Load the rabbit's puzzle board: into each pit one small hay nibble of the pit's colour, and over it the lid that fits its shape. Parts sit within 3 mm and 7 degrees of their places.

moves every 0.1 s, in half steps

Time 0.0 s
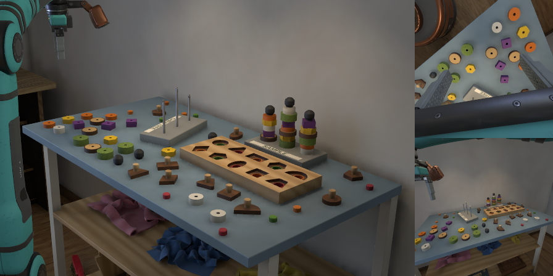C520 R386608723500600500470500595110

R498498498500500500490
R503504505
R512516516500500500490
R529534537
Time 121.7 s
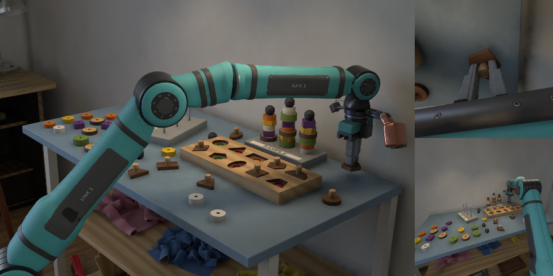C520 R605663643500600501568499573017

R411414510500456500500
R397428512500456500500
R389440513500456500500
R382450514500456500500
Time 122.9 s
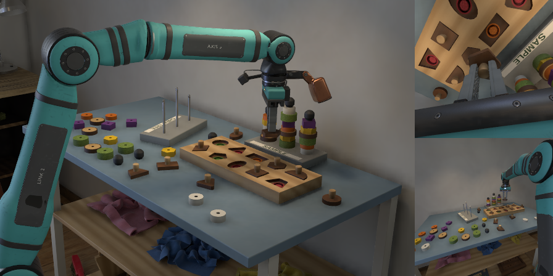C520 R546644651500600500493500600017

R380526528502456500500
R384538529502456500500
R388546529502456500500
R398554529500458500500
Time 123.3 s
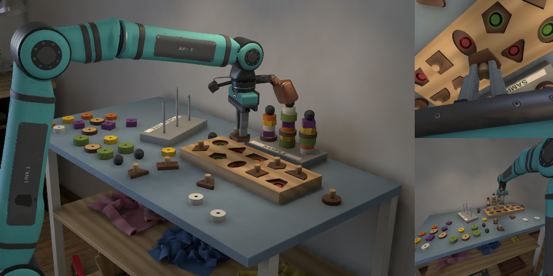C520 R525650656500600500466500594017

R411554525500462500500
R432546520500472502500
R453534513502484502500
R475518506
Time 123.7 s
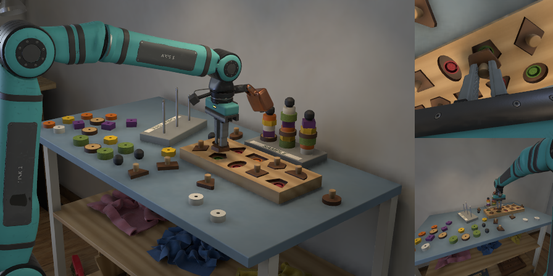C520 R512659659500600500449500586017

hold
hold
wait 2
R500502498498500498500
R500506498
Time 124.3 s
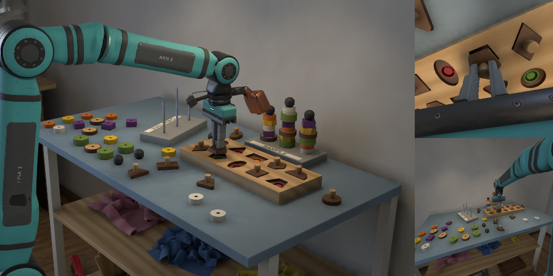C520 R511660660499600500448499586017

R498510500498500498500
R498512500
R498512500
R498512498
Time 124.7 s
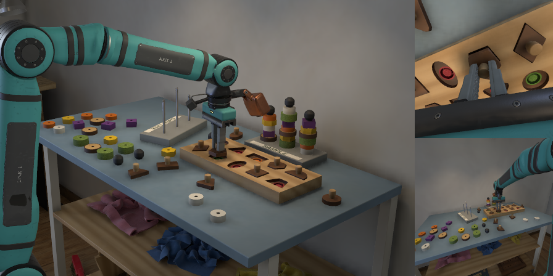C520 R511662660500600500448501586017

R498512498
R498512498
R498512498
R498510498
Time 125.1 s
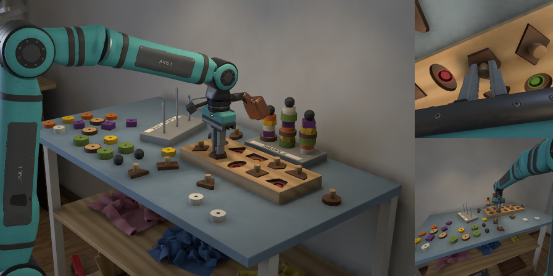C520 R511665660500600500448501586017

hold
hold
R500498500
hold
hold
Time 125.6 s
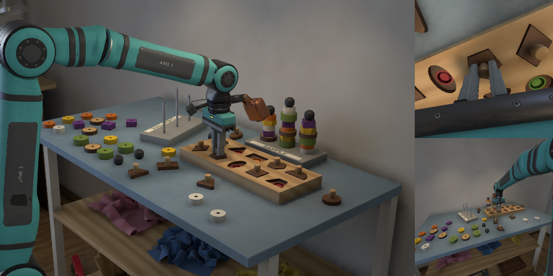C520 R511666660500600500448500586017

R498498500500500500513
hold
hold
R498498498
R498494498
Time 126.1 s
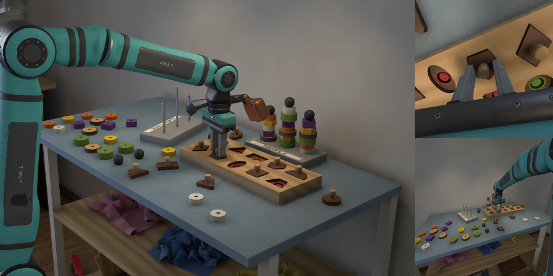C520 R511666660500600500448500586030

R496480497
R492462497
R477448492500498500500
R459444488500496500506
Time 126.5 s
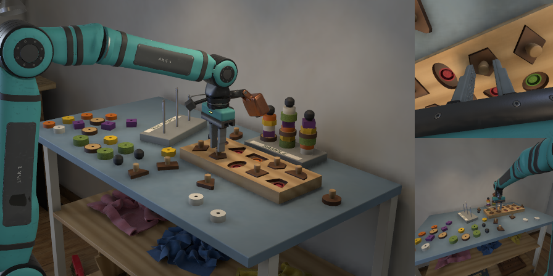C520 R510661659500600500448501585030

R430454481500496500500
R405470475500494500500
R385492470500494500500
R379506469500494500500
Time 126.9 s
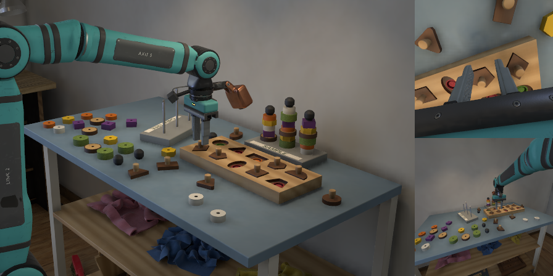C520 R496656655500600499445501584036

R377516469500494500500
R375520470500494500500
R375524470500494502500
R377524471500492502500
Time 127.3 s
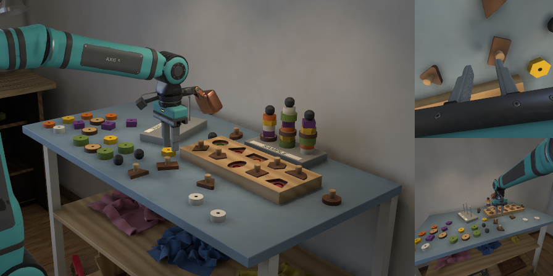C520 R474659650501600499442501582036

R387524472
R397522474502494500500
R420516479
R444510485
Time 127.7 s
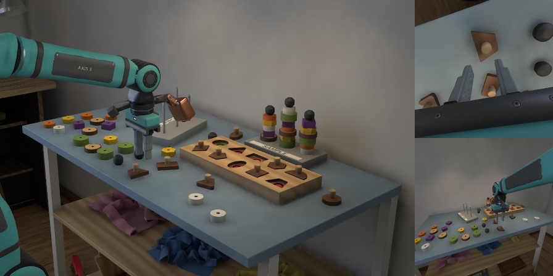C520 R456663645501600500439501579036

R469504493
hold
hold
hold
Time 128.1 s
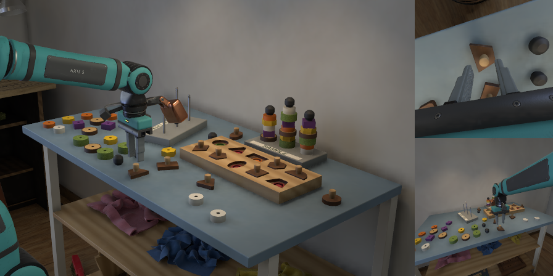C520 R453664645500600500439500579036

R498512500
R496526499500500502500
R496538499
R498538500
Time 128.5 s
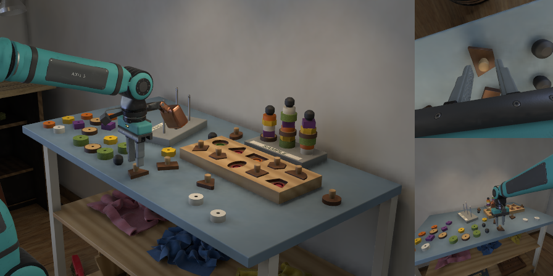C520 R452669645499600500439500579036

R498530500
R498520498
hold
hold
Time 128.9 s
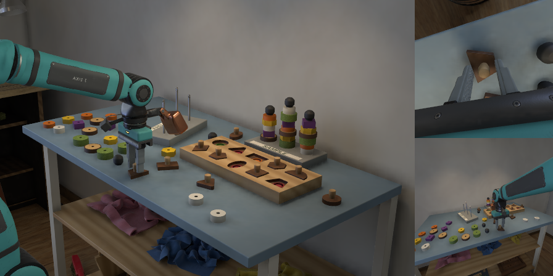C520 R452673645499600500439500579036

R498500500
R498498500500500500475
hold
hold
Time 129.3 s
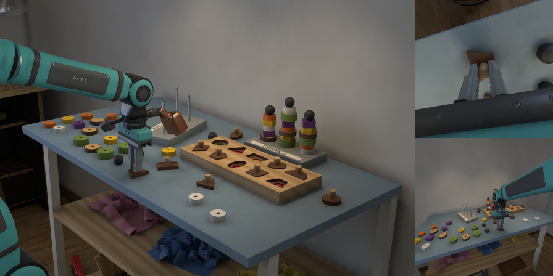C520 R452673645499600500439500579016

hold
R498496500
R500480498
R507460497500504498500
R522432491500516498500
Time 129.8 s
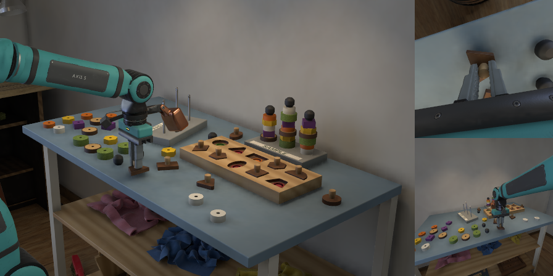C520 R453669644500600500440500580016

R541416484500530500500
R565416476500542500500
R584426469498546500500
R599440465498546500500
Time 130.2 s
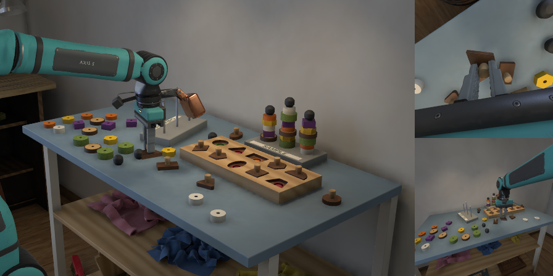C520 R465655640499600500461500592016

R607450462498546500500
R611460463498546500500
R613466463498546500500
R613472463498546500500
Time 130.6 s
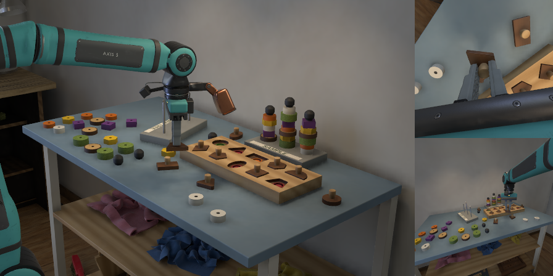C520 R484648634499600500488500599016

R615474463498546498500
R615476463498546498500
R615476463500546498500
R617478464500546500500
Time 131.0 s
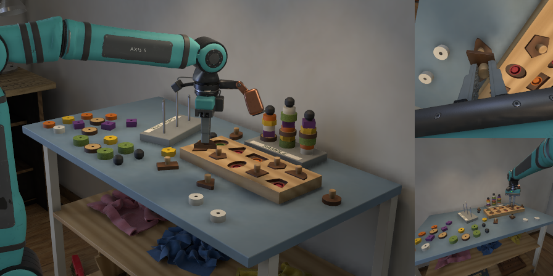C520 R504644629499600500517500599016

R617480464500544500500
R617486464498544500500
R615490463498546498500
R615498461498546498500
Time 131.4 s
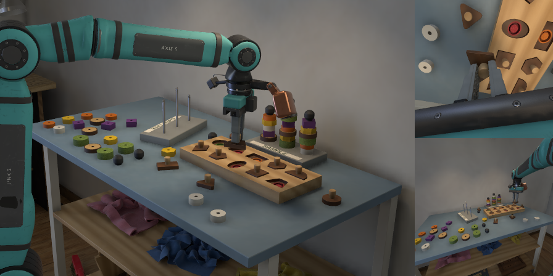C520 R525642623499600500543500590016

R613508461500546498500
R607528462500546500500
R599546463500546500500
R580566470498544500500
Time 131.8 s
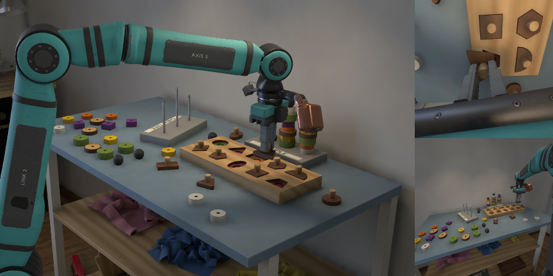C520 R544647616499600501566500575016

R558576477498540498500
R532570487500528498500
R513554492500516498500
R503530496
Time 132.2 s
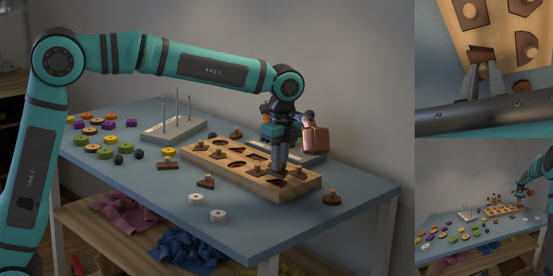C520 R550659614499600501578500563016

hold
hold
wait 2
R498502502500502500500
R498506502
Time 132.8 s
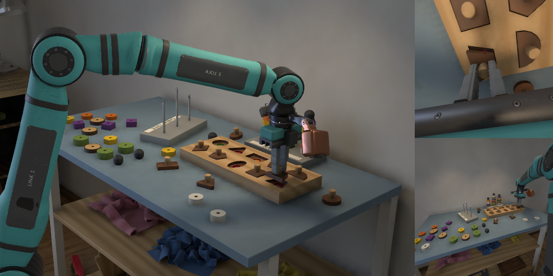C520 R550660614500600500578500563016

R498510502
R500512502
R500512500
R498510500
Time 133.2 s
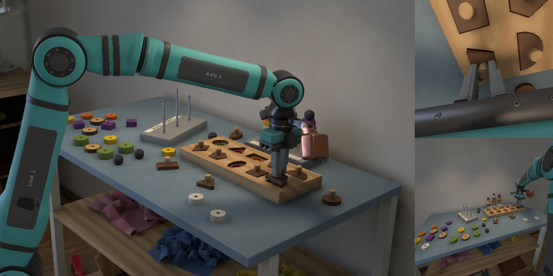C520 R550663614500600500578500562016

R498510500
R498510500
R498512500
R498510500
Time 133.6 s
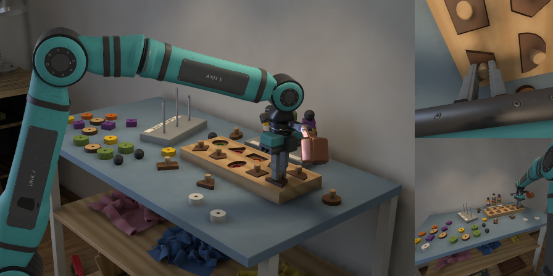C520 R550665614500600500578500562016

R498506500
hold
hold
R498500502500502500513
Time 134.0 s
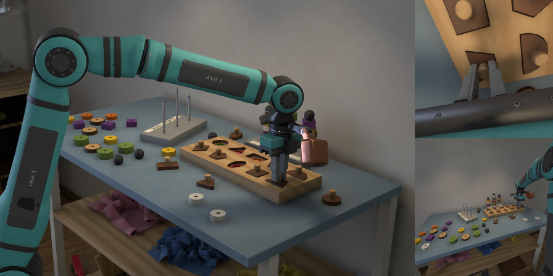C520 R550666614500600500578500562016

hold
R498498500
R498496500
R498492500
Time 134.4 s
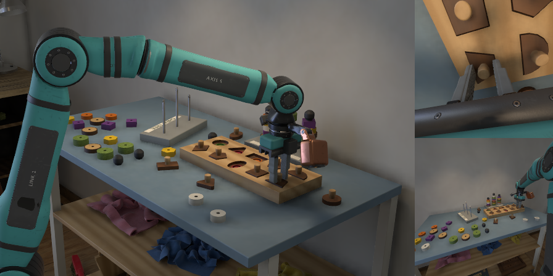C520 R550666614500600500579500561029

R500478500500498500500
R507458497500494500500
R524434490498482500500
R546424481498468500506
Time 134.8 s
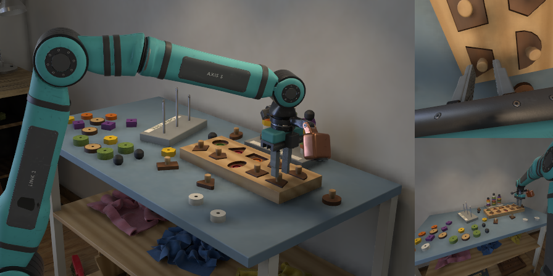C520 R552660613500600500576500565029

R571434471500458500500
R591458464500454500500
R603492461500452500500
R603522463500452500500
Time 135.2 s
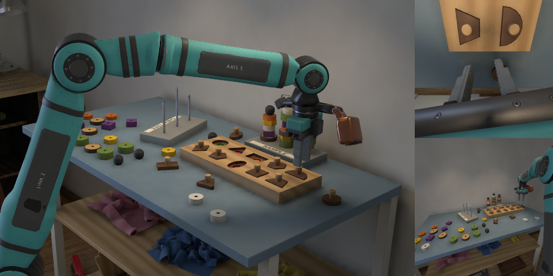C520 R566652608500600500557501582035

R596546468500454500500
R583558474500458498500
R562554481500470498500
R538542490500482498500
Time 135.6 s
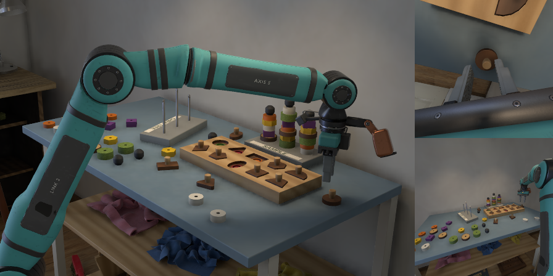C520 R582661603499600500534500594035

R519522497
hold
hold
hold
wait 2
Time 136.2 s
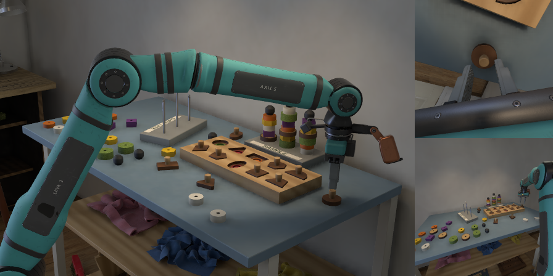C520 R584664603500600500531500595035

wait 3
R497510504500498500500
R497524504
R497536504
R498536502
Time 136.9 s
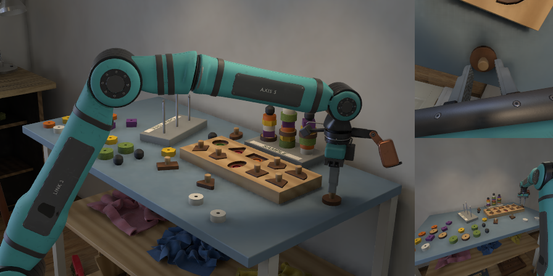C520 R584668603500600500530500595035

R496530499
R496520499
hold
hold
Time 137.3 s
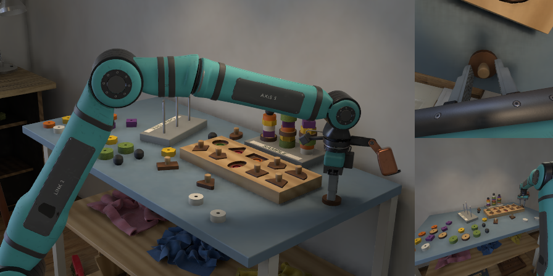C520 R584673603500600500530500595035

R498498502
R498498502500498500475
hold
hold
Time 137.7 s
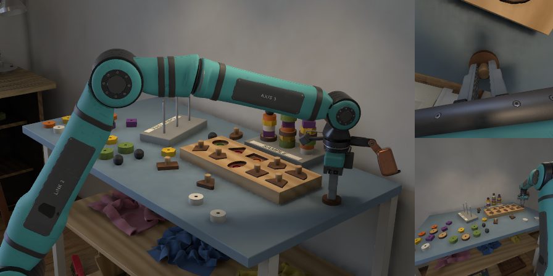C520 R584673603500600500529500596017

hold
R498486502
R495466503
R485440516500490500500
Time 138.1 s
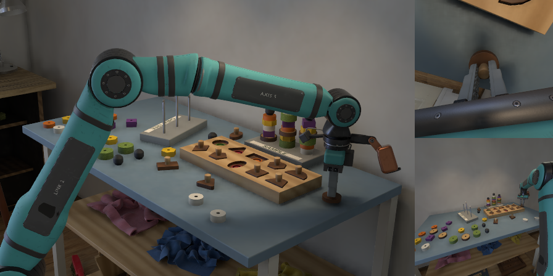C520 R584670603500600500529500596017

R472416536500476498500
R452410561500462500500
R437418581500454500500
R423432593500452500500
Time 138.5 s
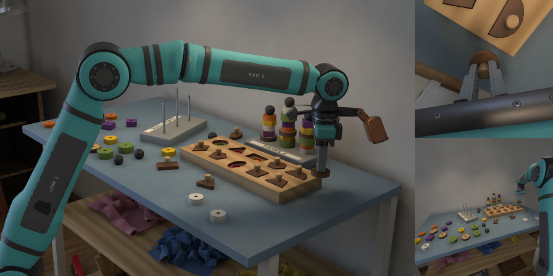C520 R576656614500600500507500600017

R416446598500452500500
R409454601500452500500
R407460601500452500500
R405466601502452500500
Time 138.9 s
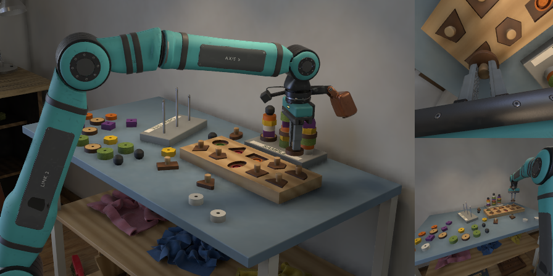C520 R560648631500600499477501597017

R403470600502452500500
R403474600502452500500
R403478600500452500500
R403482602500452502500
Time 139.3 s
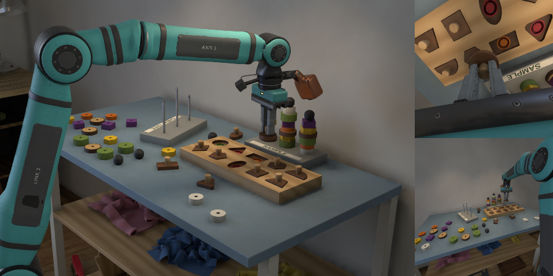C520 R543644649501600499450501587017

R405488603502452502500
R407494605502452502500
R411502606502452500500
R414516608502452500500
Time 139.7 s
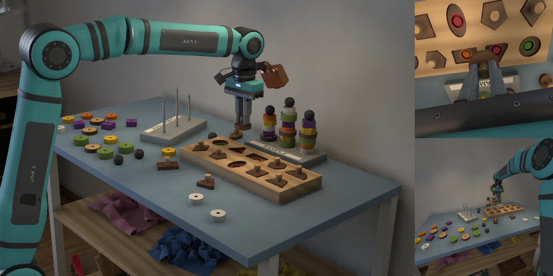C520 R527644667500600499427501568017

R420530609502452500500
R431548603502454500500
R445564591500458502500
R461568569500468502500
